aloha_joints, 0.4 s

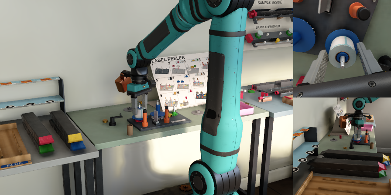R joints -25 -7 130 0 57 -19, 481 192 58, 0 0 -100, -69 73 0, 53. Camera -1042 405 568, 95 -15 -28, -16 -99 -1
[-0.429, -0.119, 2.262, -0.002, 0.998, -0.326, 0.48]

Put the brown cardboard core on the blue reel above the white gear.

[-0.431, -0.134, 2.240, -0.002, 1.034, -0.323, 0.48]
